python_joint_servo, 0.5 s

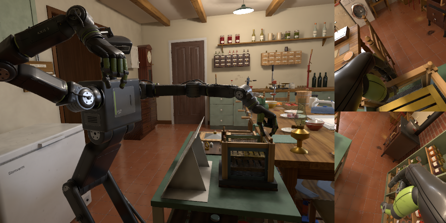R joints 10 116 26 110 111 -79 30, 376 -358 487, 0 0 -100, 100 0 0, 22, tips 15 21 124, 15 72 125, 6 43 74, -10 40 66, -21 39 60. L joints 90 23 -92 41 79 -51 44, 744 220 219, 7 -24 -97, -96 -28 0, 12, tips 15 -32 125, 24 -59 125, 6 -59 126, -10 -40 64, -22 -39 58. Torso joints 438. Base. Camera 846 -871 514, -49 85 -17, 87 49 -4
right.servo_j([0.180, 2.031, 0.448, 1.919, 1.939, -1.379, 0.519])
right.gripper.move(0.022)
right.move_thumb(0.015, 0.021, 0.124)
right.move_index(0.015, 0.072, 0.125)
right.move_middle(0.006, 0.043, 0.074)
right.move_ring(-0.010, 0.040, 0.066)
right.move_little(-0.021, 0.039, 0.060)
left.servo_j([1.564, 0.401, -1.604, 0.715, 1.373, -0.887, 0.763])
left.gripper.move(0.012)
left.move_thumb(0.015, -0.032, 0.125)
left.move_index(0.024, -0.059, 0.125)
left.move_middle(0.006, -0.059, 0.126)
left.move_ring(-0.010, -0.040, 0.064)
left.move_little(-0.022, -0.039, 0.058)
torso.move(0.438)
base.move(0.000, 0.000, 0.000)

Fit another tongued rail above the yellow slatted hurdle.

right.move_middle(0.006, 0.043, 0.075)
left.servo_j([1.555, 0.404, -1.605, 0.720, 1.365, -0.878, 0.769])
left.gripper.move(0.008)
left.move_thumb(0.015, -0.035, 0.124)
left.move_index(0.023, -0.058, 0.125)
left.move_middle(0.006, -0.058, 0.125)
left.move_little(-0.021, -0.039, 0.058)
